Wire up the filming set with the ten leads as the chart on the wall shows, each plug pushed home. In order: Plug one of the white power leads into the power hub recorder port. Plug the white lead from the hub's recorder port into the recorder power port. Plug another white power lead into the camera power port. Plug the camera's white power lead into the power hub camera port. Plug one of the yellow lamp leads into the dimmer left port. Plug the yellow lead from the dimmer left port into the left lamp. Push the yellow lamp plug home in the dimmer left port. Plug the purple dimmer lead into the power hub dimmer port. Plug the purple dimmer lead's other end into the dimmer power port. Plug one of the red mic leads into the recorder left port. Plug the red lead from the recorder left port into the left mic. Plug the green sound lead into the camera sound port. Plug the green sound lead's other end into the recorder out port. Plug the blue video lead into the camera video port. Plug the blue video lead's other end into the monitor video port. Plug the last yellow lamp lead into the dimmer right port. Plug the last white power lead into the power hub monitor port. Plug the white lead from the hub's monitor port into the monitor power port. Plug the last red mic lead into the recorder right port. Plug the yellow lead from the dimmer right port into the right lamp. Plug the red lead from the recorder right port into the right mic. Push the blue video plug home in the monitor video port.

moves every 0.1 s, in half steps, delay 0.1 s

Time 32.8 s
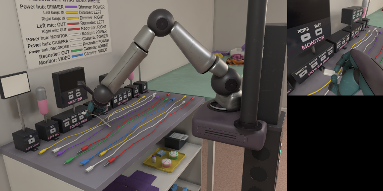C517 R428610525440578516513490599002t518534607i518557609m507545563r489543556l478542551e517508488

R462496454512448501500
R460498456510448499500
R456504456508448497500t501508496
R456506460507448495500
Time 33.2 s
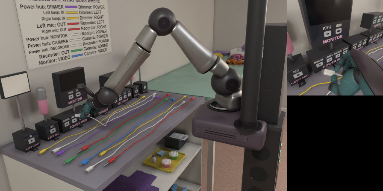C517 R422609517437578503486484598002t518534607i518557609m507545563r489543556l478542551e517508486

R455508462505448492500t501509495i502491495
R455510464503448490500t501511495i502490494
R455514464501448486500t501512494i502489493
R457518466499450486500t502514493i503487492
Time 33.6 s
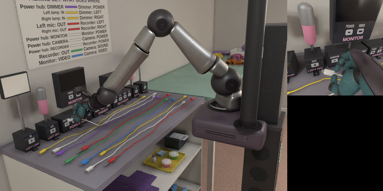C517 R414612511443581488459484590002t518534607i518557609m507545563r489543556l478542551e516510488

R459524470496450484500t502515492i503486491
R462532474494450483500
R468540481492450483500
R475550488492452483500
